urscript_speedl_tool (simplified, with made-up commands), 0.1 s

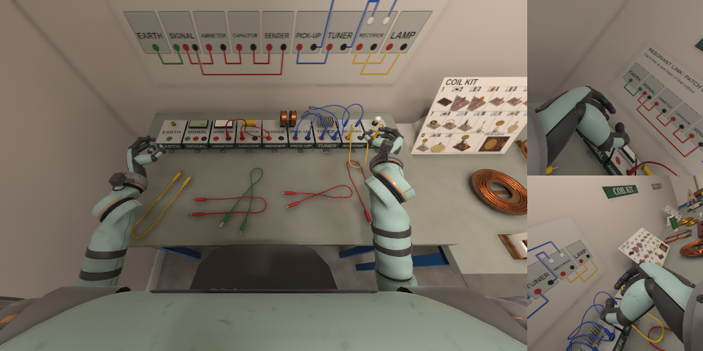R 307 360 358, -28 21 94, 96 0 28, 12, tips 15 22 90, 14 56 92, 5 37 62. L -291 377 329, 65 0 76, 76 0 -65, 11, tips 15 -23 90, 14 -57 91, 5 -37 62. Base. Head 0 55. Camera 576, 0 86 50, 100 0 0

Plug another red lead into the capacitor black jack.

right: speedl(in_tool([-0.001, -0.005, -0.003, 0.00, 0.00, 0.00]), a=5)
right: rq_move(218)
right: set_thumb([0.000, 0.000, 0.000])
right: set_index([0.000, 0.000, 0.000])
right: set_middle([0.000, 0.000, 0.000])
left: speedl(in_tool([0.000, 0.000, 0.000, 0.00, 0.00, 0.00]), a=5)
left: rq_move(219)
left: set_thumb([0.000, 0.000, 0.000])
left: set_index([0.000, 0.000, 0.000])
left: set_middle([0.000, 0.000, 0.000])
set_base([0.000, 0.000, 0.00])
set_head([0.00, 0.00])
